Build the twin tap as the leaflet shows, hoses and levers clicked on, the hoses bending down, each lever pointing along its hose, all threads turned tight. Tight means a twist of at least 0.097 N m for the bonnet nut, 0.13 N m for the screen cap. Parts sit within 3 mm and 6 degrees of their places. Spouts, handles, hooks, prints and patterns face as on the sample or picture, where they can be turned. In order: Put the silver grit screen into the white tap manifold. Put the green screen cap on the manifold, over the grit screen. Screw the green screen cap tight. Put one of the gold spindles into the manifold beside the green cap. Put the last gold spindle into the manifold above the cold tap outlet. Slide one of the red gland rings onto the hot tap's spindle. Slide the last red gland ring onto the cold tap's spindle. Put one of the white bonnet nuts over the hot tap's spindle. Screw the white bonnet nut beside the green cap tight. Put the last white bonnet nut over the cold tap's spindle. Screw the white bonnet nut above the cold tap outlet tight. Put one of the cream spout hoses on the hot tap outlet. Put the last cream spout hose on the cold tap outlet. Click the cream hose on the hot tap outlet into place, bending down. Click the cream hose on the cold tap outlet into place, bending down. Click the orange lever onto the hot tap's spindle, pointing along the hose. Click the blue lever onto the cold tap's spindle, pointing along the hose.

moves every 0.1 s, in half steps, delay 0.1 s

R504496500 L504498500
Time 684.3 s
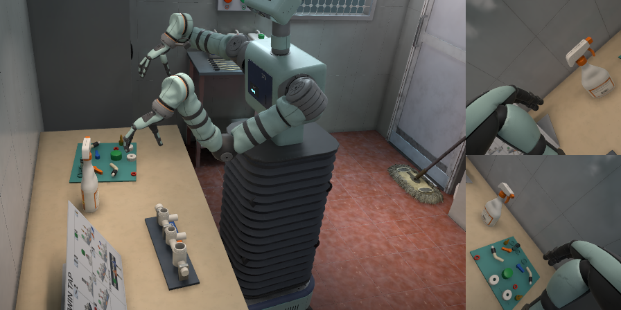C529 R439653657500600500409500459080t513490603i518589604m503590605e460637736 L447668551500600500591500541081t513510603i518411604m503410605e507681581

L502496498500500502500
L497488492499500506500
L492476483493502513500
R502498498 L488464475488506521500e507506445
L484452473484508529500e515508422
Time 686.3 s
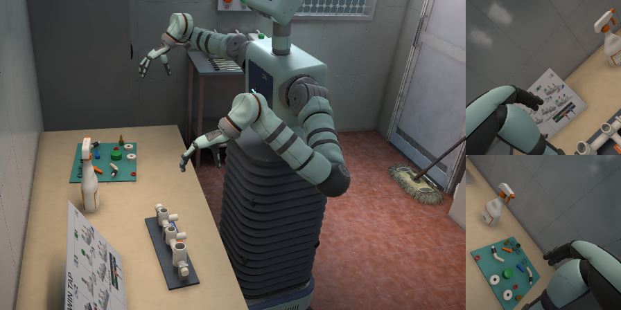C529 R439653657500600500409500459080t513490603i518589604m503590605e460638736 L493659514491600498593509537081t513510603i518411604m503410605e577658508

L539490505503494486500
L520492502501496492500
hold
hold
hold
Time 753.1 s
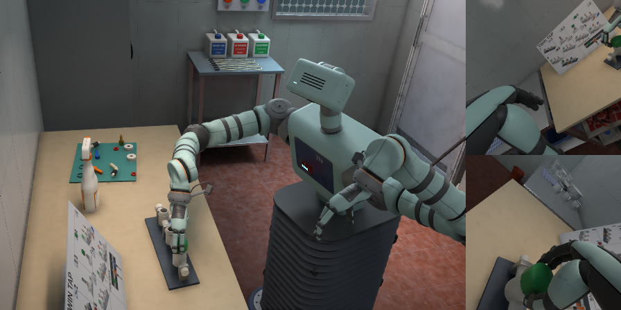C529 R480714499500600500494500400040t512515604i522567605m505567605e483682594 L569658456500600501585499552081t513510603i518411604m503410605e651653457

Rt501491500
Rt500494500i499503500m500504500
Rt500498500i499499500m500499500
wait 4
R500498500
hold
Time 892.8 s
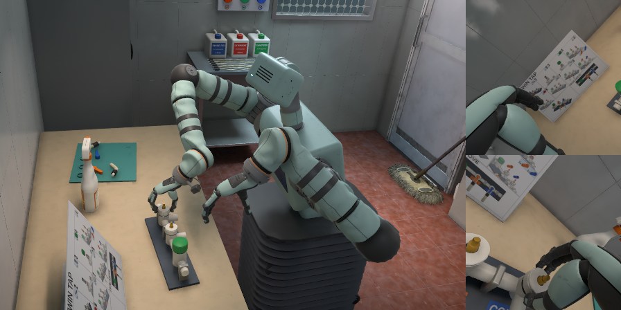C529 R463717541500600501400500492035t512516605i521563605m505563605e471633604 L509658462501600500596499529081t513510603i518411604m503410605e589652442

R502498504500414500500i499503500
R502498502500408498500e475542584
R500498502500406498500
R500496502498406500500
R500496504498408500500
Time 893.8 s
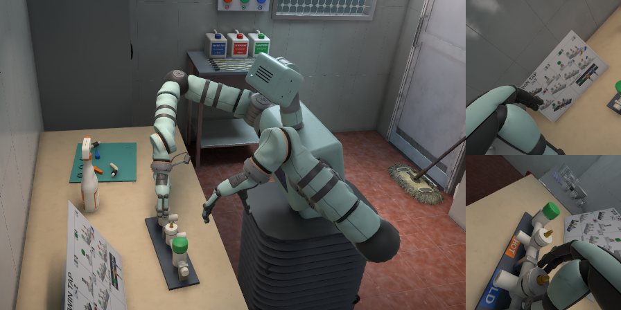C529 R463717541500600501513501401045t513510604i520568605m505568605e462652633 L509658462500600500596499529081t513510603i518411604m503410605e589652442

R502498502500408498500t500503500i500498500m500497500
R502496502500422498500t500506500i500495500m500495500
R504496502498442500500m500495500
R504498502500468502500t500505500i500495500m500495500
Rt500504500i500495500m500495500
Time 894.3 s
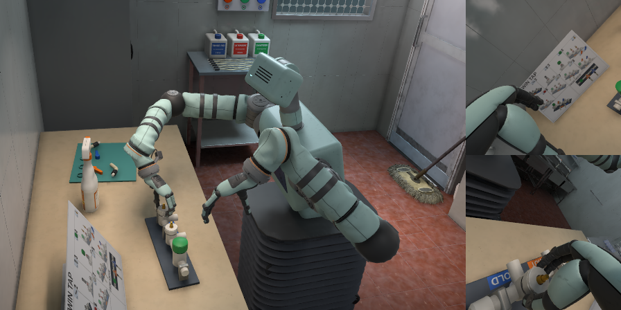C529 R463717541500600499578500437037t513515605i520564605m505564605e460666624 L509658462501600500596499529081t513510603i518411604m503410605e589652442

R500498504500498500500t500499500i500495500m500495500
Ri501500500m500494500
Rt500506499i500498500m500497499
Rt501513498i499495499m500495498
R500498504500502500500t501515497i499493499m500494497
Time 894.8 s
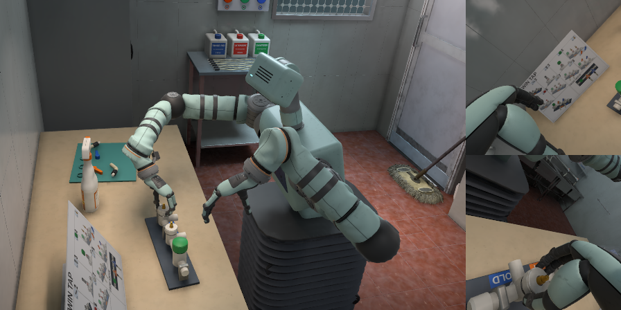C529 R463717541500600500581500441032t513515605i520561605m505560606e460667623 L509658462501600500596499529081t513510603i518411604m503410605e589652442

R502498504500520500500t501511498i499494499
R502498502500542500500
R502498502500566502500t501511498e502474542
R500498504500584502500t501513497i499493498m500493498
R500498504500592500500t501515497
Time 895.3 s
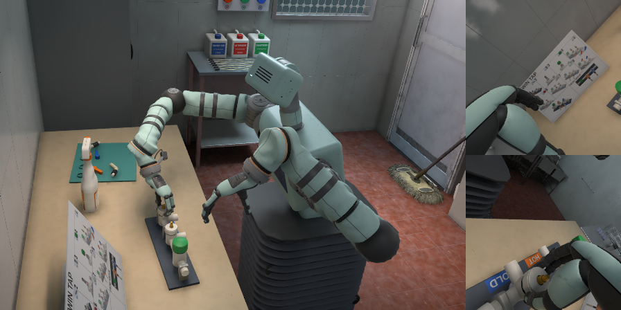C529 R463718541499600500560501420030t513517604i520560605m505560605e460664629 L509658462501600500596499529081t513510603i518411604m503410605e589652442

R500498502500592500500m500492498
R500496502498590500500i499492499
R502498504498586500500
R502498502500588500500
R500498502500592500500
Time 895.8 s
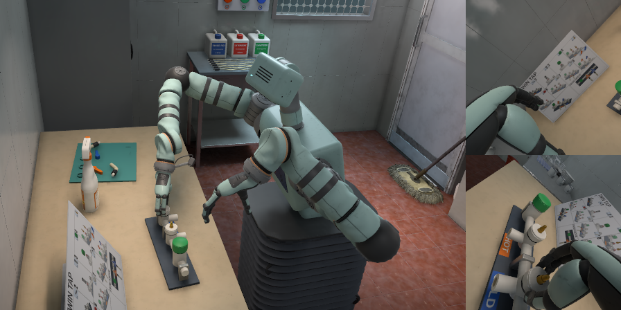C529 R463718541500600501479501402029t513518604i520561605m506560605e463645632 L509658462501600500596499529081t513510603i518411604m503410605e589652442

R500498502498592502500
R500498502500594502500e510474427
R500498502500594500500
R500498502500594502500t501514497i500494498m499494498e530462405 Le496498500
R500496502502582502500t500506499i500497499m500497499
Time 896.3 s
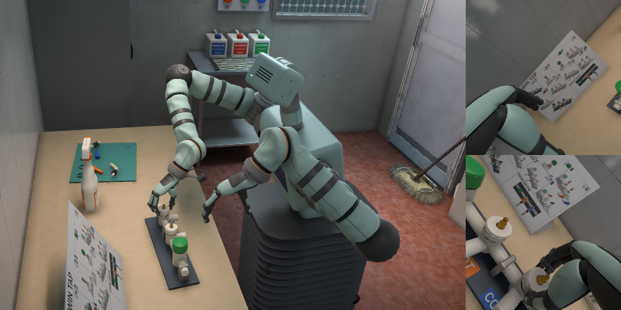C529 R463718541501600500411501454029t513517605i520560605m506559605e466639616 L509658462501600500596499529081t513510603i518411604m503410605e589652442

R500496502502564502500t500501500i500501500m500501500
R500496502500538500500t500499500i500502500
R502496502500514500500t501499500i500503500m500502500
R502498502502488500500t501499500i500503500m500503500
R502498502500464500500t501497500i500504500m500504500
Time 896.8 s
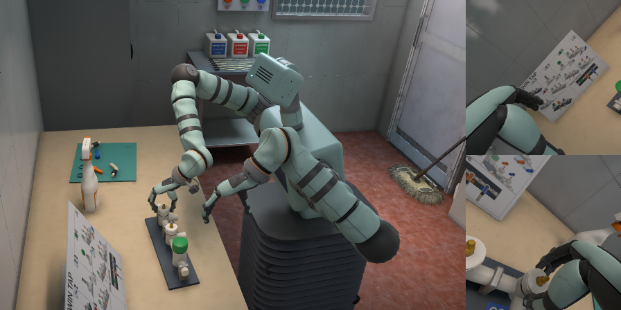C529 R462718541500600500400500501034t512514605i520562605m505560605e472633602 L509658462501600500596499529081t513510603i518411604m503410605e589652442

R500498502500440500500t500494500i500506500m500507500
R502498504500420500500t500496500
R502498504500410500500
R502498504500406500500
R502498502500406498500e488530571
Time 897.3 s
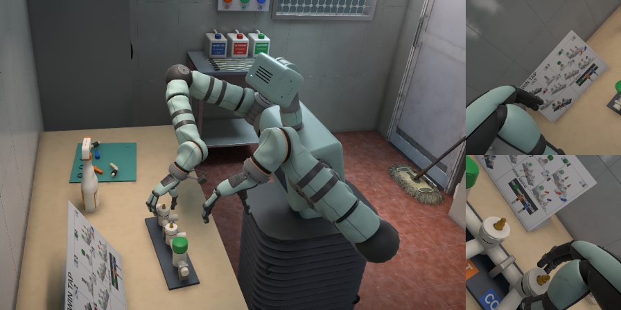C529 R463718541500600501417501444045t513510605i520568605m505568605e465640619 L509658462501600500596499529081t513510603i518411604m503410605e589652442

R502498502500406498500
R500498502498408498500
R500494500498414498500e494528523
R500494500498414498500e486568519
R500496502498410498500
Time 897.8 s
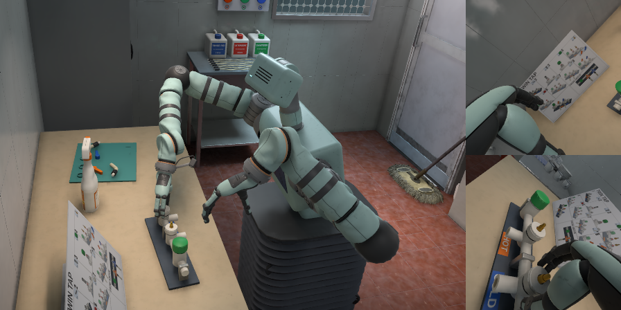C529 R463718541499600502489502401046t513510605i520568605m505568605e463646632 L509658462500600500596499529081t513510603i518411604m503410605e589653442

R500498504498406500500
R502498502498406500500
R504498500498416498500t500507500i500495500m500495500
R504496500498432498500
R504496502500456500500i500495500m500495500
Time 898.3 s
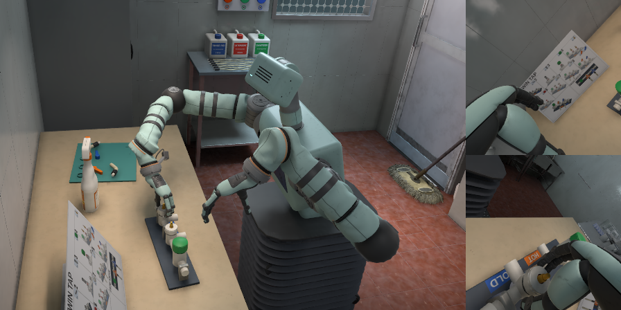C529 R462718541500600500567500426043t513511605i520567605m505567605e460665627 L509658462501600500596499529081t513510603i518411604m503410605e589653442

R502498504t500505500i500495500m500495500
R500498504500496502500t500499500i500495500m500495500
Ri500495500m500497500
Rt500506499i499498500m500497499
Rt501513497i499496499m500495498
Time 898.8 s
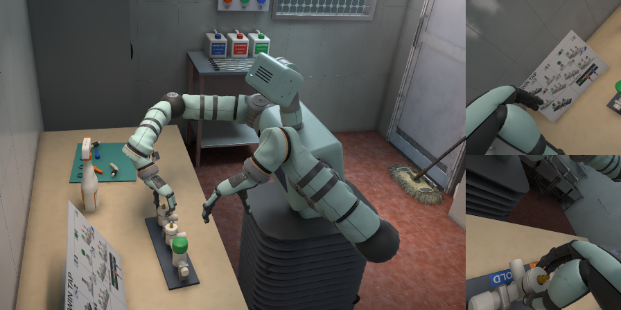C529 R463718541500600500581500441033t513515605i520561605m505561606e460667623 L509658462501600500596499529081t513510603i518411604m503410605e589652442

Rt501518496i499493498m500492497
R502498502500512500500t501516496i499492498
R502498502500534500500i499491498m500491497e500488522
R502498502500556500500t501516496
R502498504500578500500
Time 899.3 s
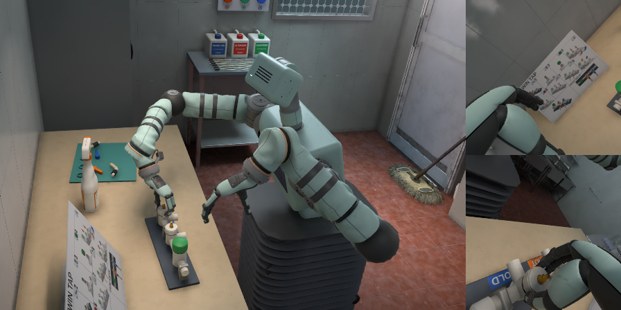C529 R463718541499600500569500428030t513518604i520561605m506560605e460666625 L509658462501600500596499529081t513510603i518411604m503410605e589652442

R500498504500590500500
R500498502500592500500e510428521
R500498502500590500500
R502498504500586500500
R502498504500586500500
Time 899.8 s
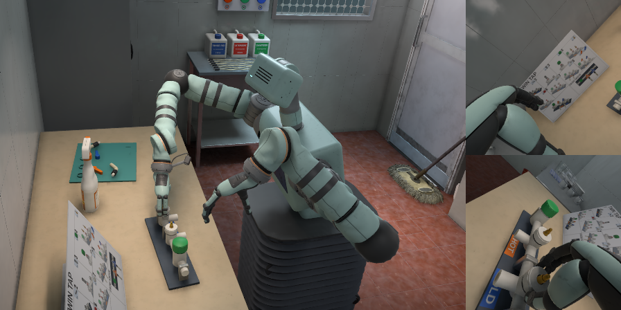C529 R463718541500600501493501400030t512518604i520561605m506560605e462649633 L509658462501600500596499529081t513510603i518411604m503410605e589653442

R502498502500590502500
R500496502500594502500
R500496502498594502500
R500498500500594502500
R500498500500594500500
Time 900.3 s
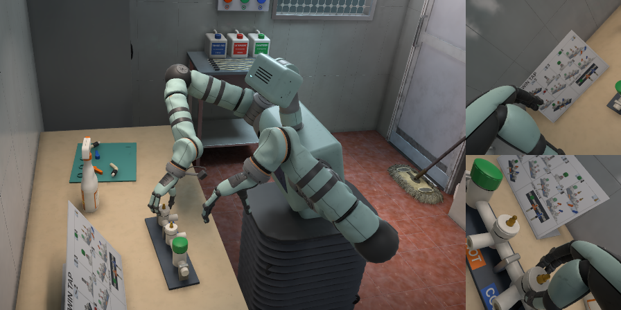C529 R463718541500600500420501440029t513518604i520560605m506560605e464641622 L509658462501600500596499529081t513510603i518411604m503410605e589653442

R500496500500588502500t501510498i499495499m499496499
R500496502500570502500t500502500i500499500m500499500
R500496502500548500500t501500500i500501500m500501500
R500496502500524500500t501500500i500502500m501502500
R500496502500500500500t501499500i500503500m500503500
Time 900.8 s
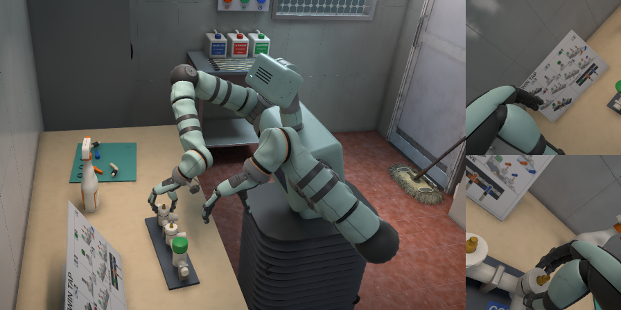C529 R463718541500600500400500500033t512515604i520561605m505561605e471634603 L509658462501600500596499529081t513510603i518411604m503410605e589653442

R502498502500474500500t500499500i500504500m500503500
R502498502500448500500t500496500i500506500m500506500
R502498502500426500500t500496500e470528569
R500498504500412500500m500504500
R502498502500408500500
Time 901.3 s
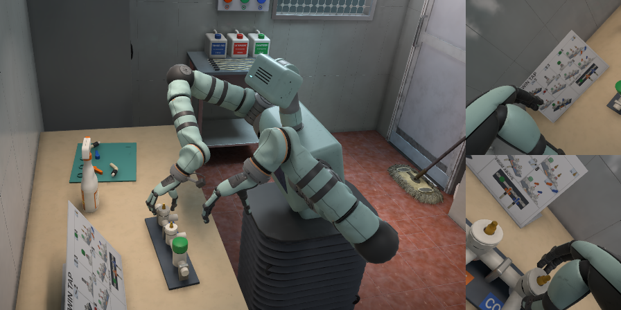C529 R463718541500600501410501457043t512511605i520567605m506567605e467637612 L509658462501600500596499529081t513510603i518411604m503410605e589653442

R502498502500408500500
R502498504500406498500
R502496504500406498500e500508542
R500496502498410498500
R498496498496414498500e488554523
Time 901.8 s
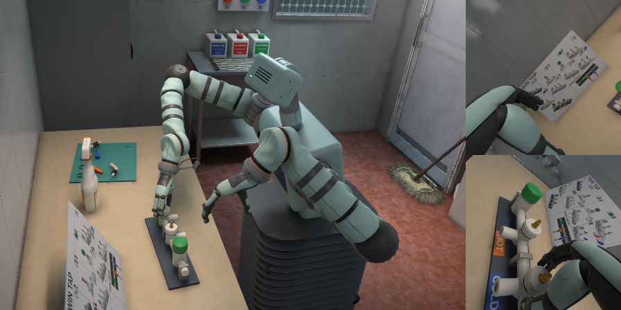C529 R463718542499600502475502403045t512510604i520568605m506568605e463644630 L509657462500600500596499529081t513510603i518411604m503410605e589653442

R500498500498412498500
R500498502498408500500
R502496502498406500500
R504496502498410498500t500504500i500497500m500497500
R504496502500426498500t500506500i500495500m500495500
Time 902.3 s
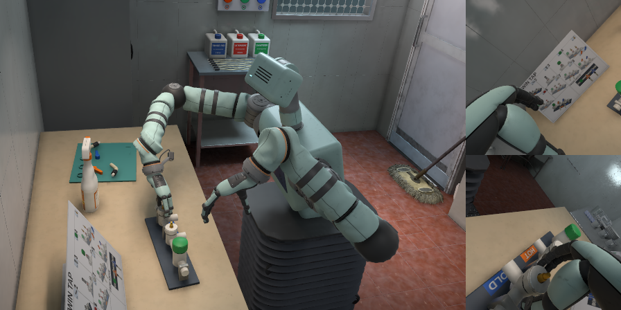C529 R462718541499600500557501418045t512510604i520568605m506568605e460662631 L509658462501600500596499529081t513510603i518411604m503410605e589653442

R502498502500446500500
R502498502500472502500t500505500i500495500m500495500
Rt500504500i500496500m500496500
Rt500504500i500496500m500496500
R500498504500500500500i500499500m500499500
Rt501509498i499497499m500496499
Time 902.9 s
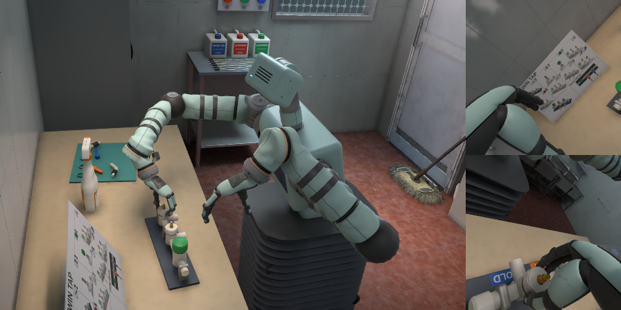C529 R463718541499600500581500441032t512517605i520562605m506562605e460667623 L509658462501600500596499529081t513510603i518411604m503410605e589653442

Rt501515497i499493499m499493498
Rt501515496
Rt501516496i499491498m499491497
R502498502500514500500t502521494i499488497m500488496
R502498502500534500500t502522493i499487497m500487496
R502498504500558500500t502523493e501478540
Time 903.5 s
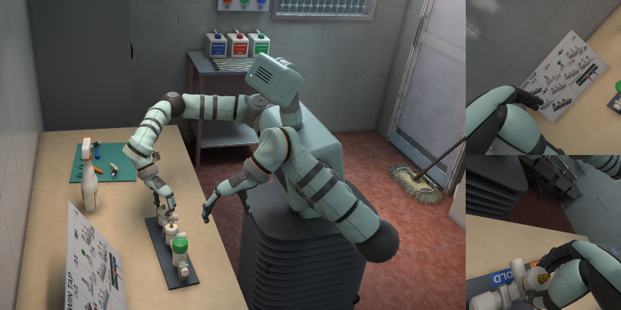C529 R463718541500600500578500438029t513519604i520561605m505561605e460667624 L509658462501600500596499529081t513510603i518411604m503410605e589653442

R502498504500580500500
R502498504500592502500
R502498502500594502500
R502498502498590500500
R502498504498584500500
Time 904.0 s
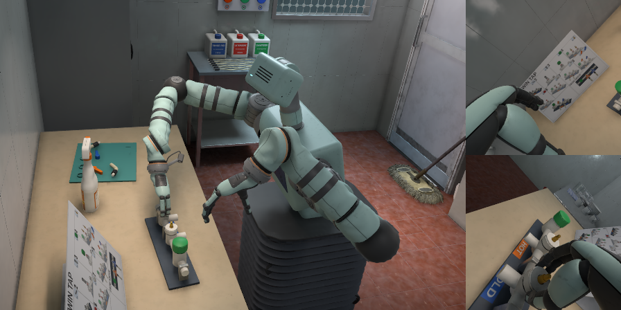C529 R463718541499600501516501401029t512519604i521560605m505560605e461654633 L509658462501600500596499529081t513510603i518411604m503410605e589653442

R502498504500576500500
R502498502500566500500
R502496502498552500500
R502496502500538500500
R502498500500532500500
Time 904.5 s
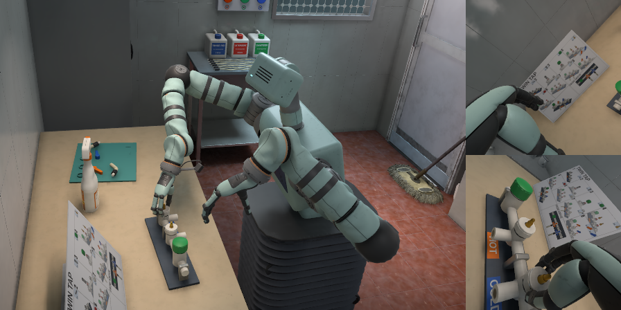C529 R463718541500600500452500412029t512519604i521560605m505561605e463644629 L509658462501600500596499529081t513510603i518411604m503410605e589652442

R502498502500538500500t503518495i498491498m500491497e503488470
R502496502500542502500t503519495
R500496502500544502500t503518495
R500498502500546500500t504520494i498490498m500490497
R502498502500546500500
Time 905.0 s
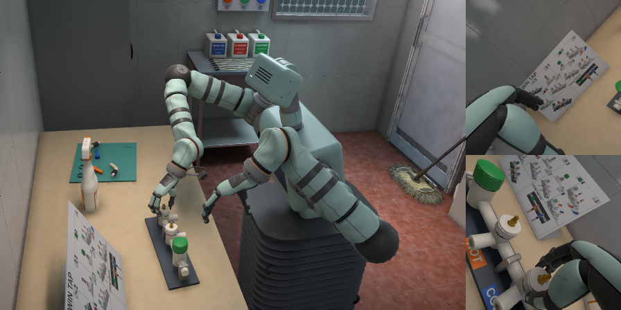C529 R463718541500600500423500436029t512519604i521560605m505561605e465641621 L509658462501600500596499529081t513510603i518411604m503410605e589653442

R502498502500546500500t504517496i498492499m500492498
R500498502500546500500t504518495i498491498m500491497
R500496502500546500500t506520494i498490497m500490496
R500498504500546500500t509523493i497489497m499488496
R500498504500540500500t512524493i497489497
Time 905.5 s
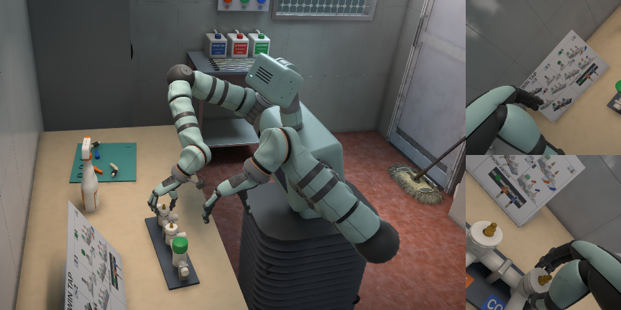C529 R463718541500600500404500474028t507519604i521559605m506561605e468636609 L509658462501600500596499529081t513510603i518411604m503410605e589653442

R502496504500490500500t514524493m499488496
Rt516524493i497489497
hold
hold
hold
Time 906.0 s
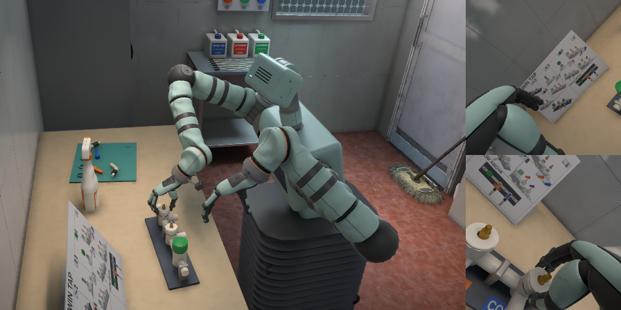C529 R463718541500600500403500477028t508519604i521560605m506560605e468636608 L509658462501600500596499529081t513510603i518411604m503410605e589652442

R502496502500510500500t515524492
R500496502500518500500
R502498502500514500500
hold
Rt517524492i497488497
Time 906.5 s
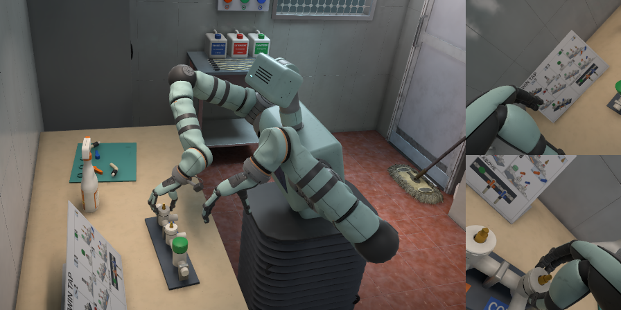C529 R463718541500600500401500484028t507519604i521559605m506561605e469635606 L509658462501600500596499529081t513510603i518411604m503410605e589653442

hold
Rt513519495i498491498m499490497
R500496502t505506499i499497499m499497499
Rt500499500i500501500m500501500
Rt501499500m500501500
Rt502498500i500502500m500502500
Rt502498500i500503500m500502500
Rt502493500i500506500m500505500
